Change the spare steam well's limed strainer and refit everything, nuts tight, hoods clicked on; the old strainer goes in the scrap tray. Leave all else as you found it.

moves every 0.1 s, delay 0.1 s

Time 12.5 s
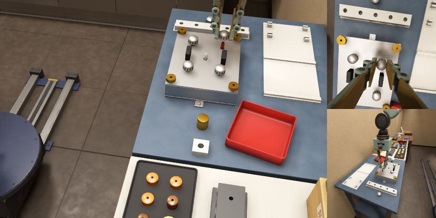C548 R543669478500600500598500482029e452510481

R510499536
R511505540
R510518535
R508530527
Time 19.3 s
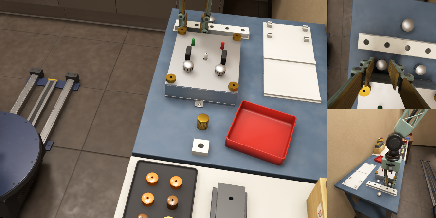C548 R522694504500600500598500482042e453513498

hold
R500496500
R500490500
R500479500
R500470499
R500462494
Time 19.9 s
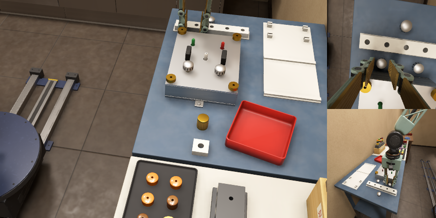C548 R522690504500600500598500482042e452510498

R499459487
R497463474
R495470462
R493479452
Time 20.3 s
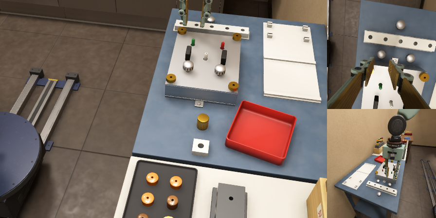C548 R522674498501600500598499482042e445499494

R493486448
R493491445
R493495444499500501500
R493498444
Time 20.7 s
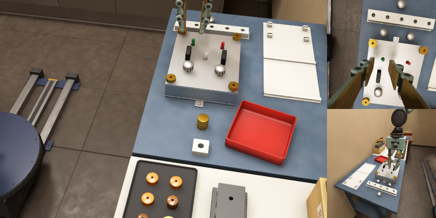C548 R519667477501600501598500482042e441493480

R493501446
R494508455
R496515467
R498522483
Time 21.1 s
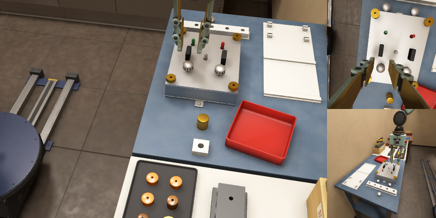C548 R515668454500600502598500482042e440494464

R499525494
R500522500
R500514501
hold
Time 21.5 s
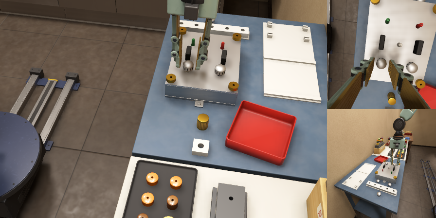C548 R515676451500600501598501482042e443499463

R500502501
R500500500
R500500500500500500460
R500500500500500500460
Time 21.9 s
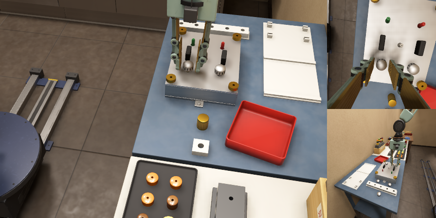C548 R515678451500600500598500482042e444500463

R500500500500500500460
hold
R500500500500500500468
hold
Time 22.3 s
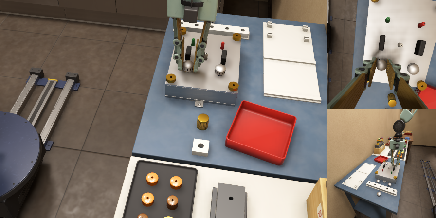C548 R515678451500600500598500482029e444500463

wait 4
R500497500
R500493500
R500489500
R499486500
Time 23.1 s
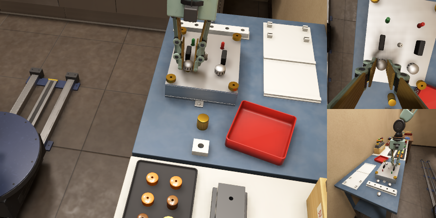C548 R515677451500600500598500482029e443499463

R499482499
R497478496
R489479487
R480488476
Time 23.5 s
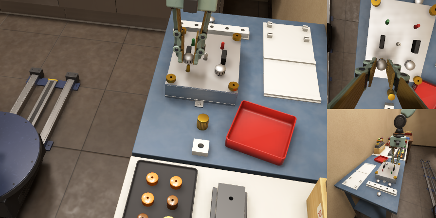C548 R514669450500600500598500482029e440494463

R473499467
R470508463
R472520466
R477529473
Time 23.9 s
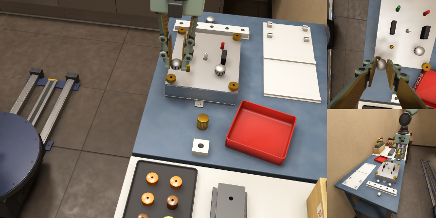C548 R504668438501600501598499482029e434489455

R485540482
R491547490
R496543495
R499532499
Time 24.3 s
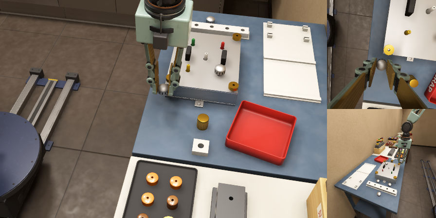C548 R497683429500600501598501482029e438498447

R500520500
R500512501499500499513
R500506500
hold
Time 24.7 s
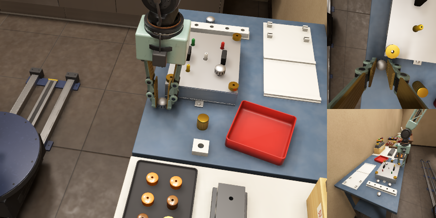C548 R497694429500600500598500482029e443505446

hold
hold
hold
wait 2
R500496500
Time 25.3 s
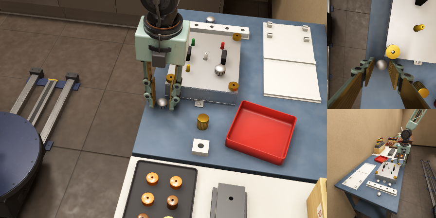C548 R497694429500600500598500482042e443505446

R500490500
R500480501
R502472502
R510463504
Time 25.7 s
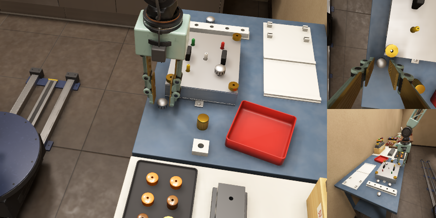C548 R497688429501600500598499482042e441502446

R520458508
R531464514
R540473518
R547483521
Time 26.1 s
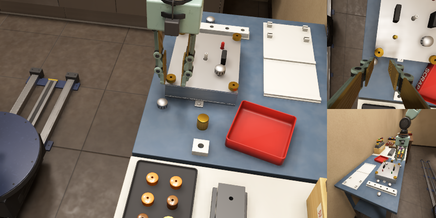C548 R506673433501600500598499482042e437494451

R549489522
R550496523
R549500522
R541506518
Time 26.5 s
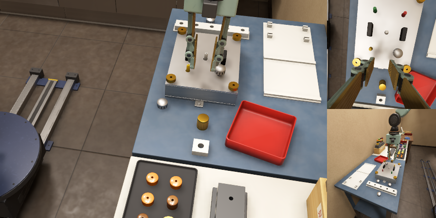C548 R526668442499600500598501482042e443500458

R531510513
R517518507
R506522503
R501520500
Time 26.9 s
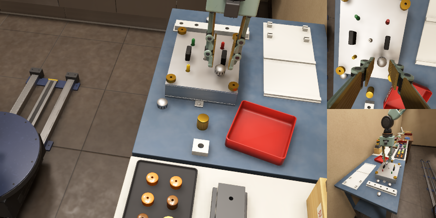C548 R537673447498600499598501482042e450510462

R500513500
R499506500
hold
R500500500
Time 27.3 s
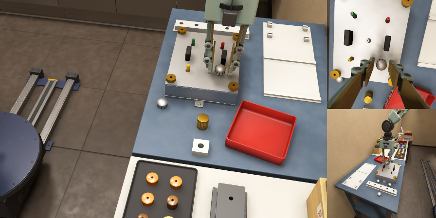C548 R537678447500600500598500482042e452513462

R500501500500500500460
R500501500500500500460
R500500500500500500460
R500499500500500500460
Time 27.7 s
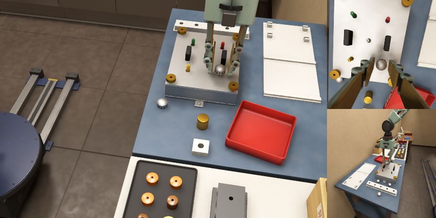C548 R537678447500600500598500482036e452513462

R500500500
hold
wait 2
R500497500
R500493500
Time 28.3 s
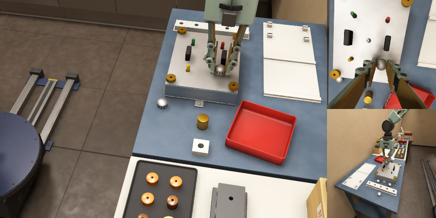C548 R537678447500600500598500482029e452513462

R500490500
R500487500
R500483500
R497478498
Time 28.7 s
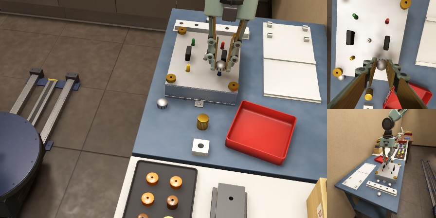C548 R537674447500600500598500482029e450511462

R489479489
R480486479
R471494469
R465497464
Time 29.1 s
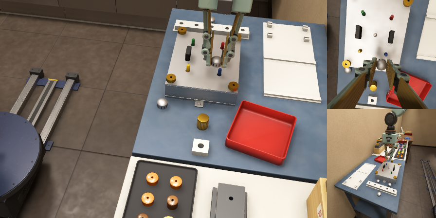C548 R531666441501600500598499482029e446504460

R462502461
R462504461
R462509461
R464513462
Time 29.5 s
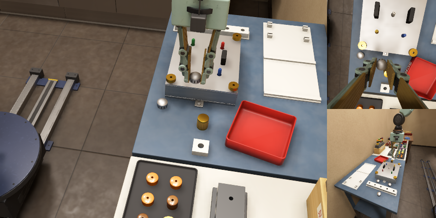C548 R516667425501600500598499482029e438497449

R466520464
R469527468
R474537474
R481542480
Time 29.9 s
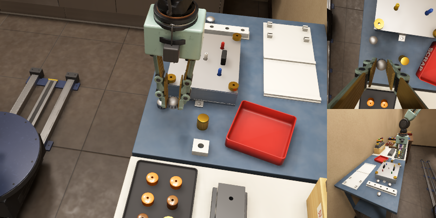C548 R502677411501600501598499482029e435497438

R489539489499500501500
R496531496
R499520500
R500512500499500499513
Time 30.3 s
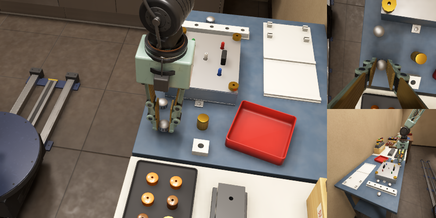C548 R498692407499600501598501482029e439507431

R500505500
hold
hold
hold
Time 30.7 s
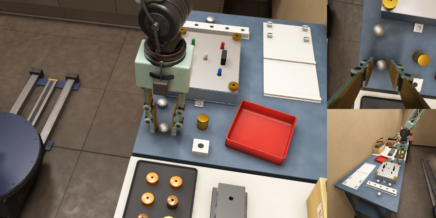C548 R498694407500600500598500482042e440509431

hold
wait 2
R500496500
R500491500500501500496
R500482501500502500500
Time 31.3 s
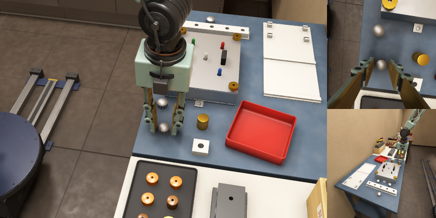C548 R498692407501600500598499482042e439508431

R502476502500505501500
R509471505500512501500
R518469509500519500500
R529473516500524500500
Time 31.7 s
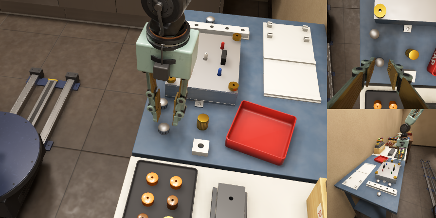C548 R501681409501600500594499466038e436501435

R537478521500527501500
R544485524501528501500
R545490525501528500500
R546494525500528499500
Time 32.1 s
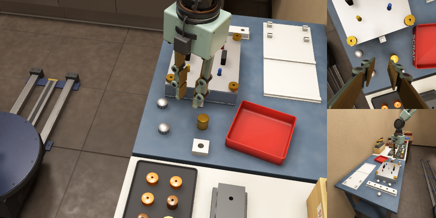C548 R516674417499600500577501436038e439502441

R546498525500528499500
R547500526500527499500
R544502524500526498500
R537504521500523498500
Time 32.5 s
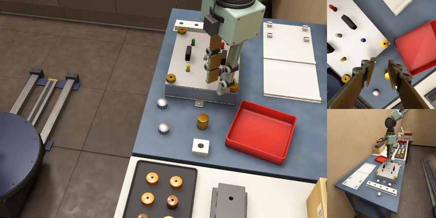C548 R535672427498600500545501411038e448511449

R528508515500518498500
R516513508500512498500
R506519503500507498500
R500517500
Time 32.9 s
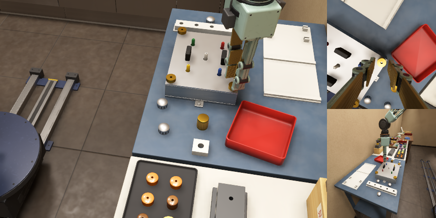C548 R545676433498600500523500403038e454520454

R499512499
hold
R500502500
hold
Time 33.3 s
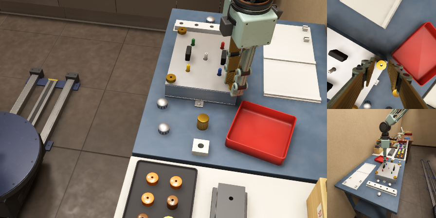C548 R545680432500600500522500402038e455523453

hold
hold
R500499499500501500476
hold
R500500500500500500500
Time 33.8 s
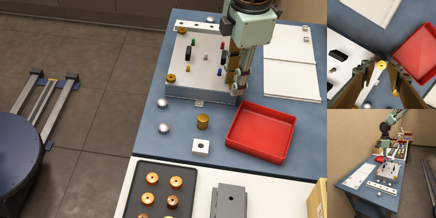C548 R545680432500600500521500402038e455522453

hold
hold
hold
R500500500500497500500
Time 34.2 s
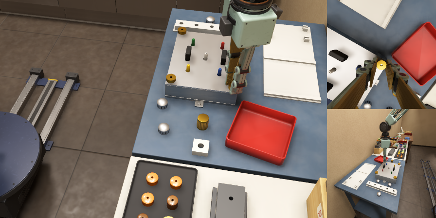C548 R545680432500600500521500402025e455522453

R500500500500483500500
R500500500500467500500
R500500500500459500500
R500500500500458500500
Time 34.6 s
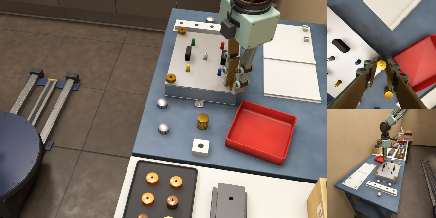C548 R545680432500600500550500414025e455522453

R500500500500458500500
R500500500500458500500
R500500500500458500500
R500500500500458500500
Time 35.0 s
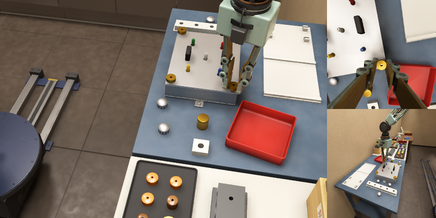C548 R545680432500600500591500459025e455522453

R500500500500458500500
R500500500500458500500
R500499500500458500500
R500499500500458500500
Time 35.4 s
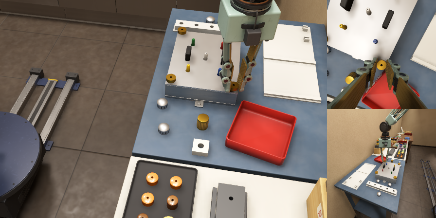C548 R545680432500600500598500519025e455522453

R500499500500458500500
R500499500500458500500
R500499500500458500500
R500499500500458500500
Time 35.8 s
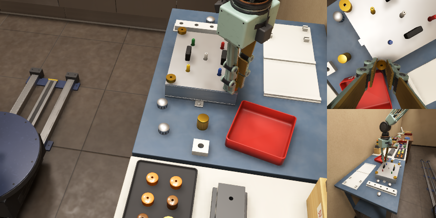C548 R545680432500600500569500572025e455522453

R500499500500458500500
R500499500500458500500
R500499500500458500500
R500499500500458500500
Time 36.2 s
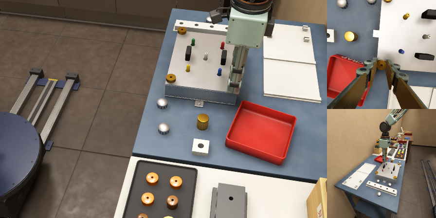C548 R545680432500600500515500599025e455522453

R500499500500458500500
R500499500500458500500
R500499500500458500500
R500499500500458500500
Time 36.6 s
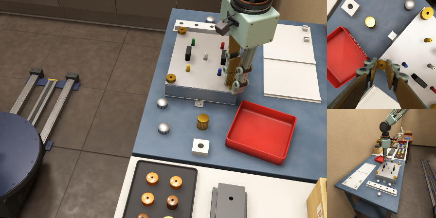C548 R545680432500600500456500590025e455522453

R500499500500458500500
R500498500500458500500
R500498500500458500500
R500498500500458500500
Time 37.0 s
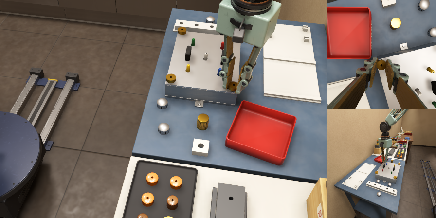C548 R545680432500600500412500547025e455522453

R500498500500458500500
R500498500500458500500
R500498500500458500500
R500498500500458500500
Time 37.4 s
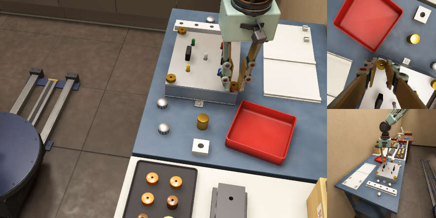C548 R545680432500600500402500480025e455522453

R500498500500458500500
R500498500500458500500
R500498500500458500500
R500498500500458500500
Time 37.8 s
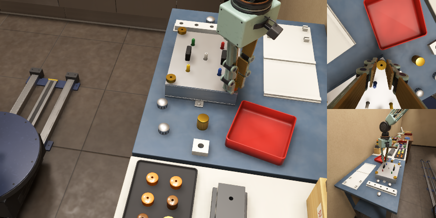C548 R545680432500600500426500433025e455522453

R500498500500468500500
R500498500500485500500
hold
hold
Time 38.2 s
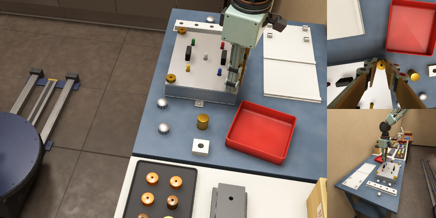C548 R545680432500600500455500411025e455522453

R500499500500500500510
R500500500500503500500
R500501500500517500500
R500502500500533500500
R500501500500541500500
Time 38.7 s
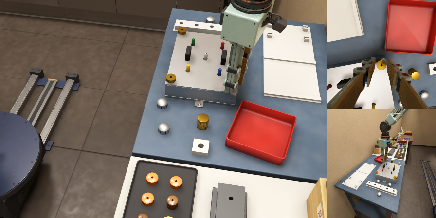C548 R545680432500600500447500415035e455522453

R499499500500542500500
R499500500500542500500
R500500500500542500500
R500500500500542500500
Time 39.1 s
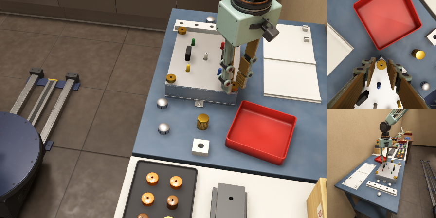C548 R545680432500600500408500460035e455522453

R500500500500541500500
R500500500500542500500
R500500500500542500500
R500500500500542500500
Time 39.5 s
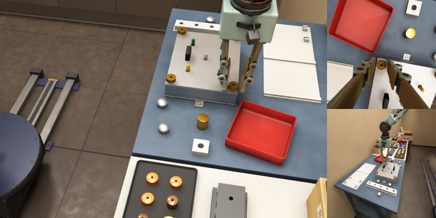C548 R545680432500600500402500521035e455522453

R500500500500541500500
R500500500500541500500
R500500500500542500500
R500500500500542500500
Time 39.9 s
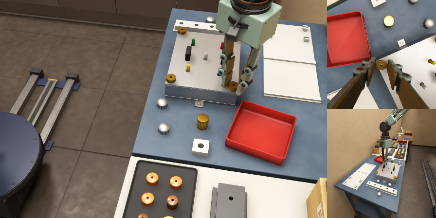C548 R545680432500600500437500578035e455522453

R500500500500542500500
R500500500500542500500
R500499500500542500500
R500500500500542500500
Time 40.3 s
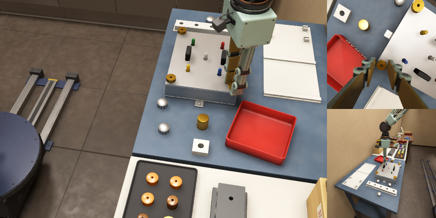C548 R545680432500600500486500599035e455522453

R500501500500541500500
R500500500500541500500
R501500500500541500500
R500500500500542500500
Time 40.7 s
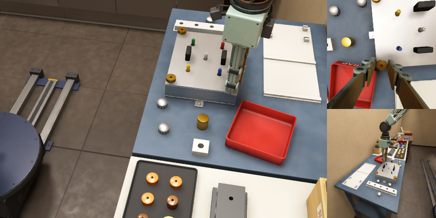C548 R545680432500600500545500589035e455522453

R500500500500542500500
R500500500500542500500
R500500500500542500500
R500500500500542500500
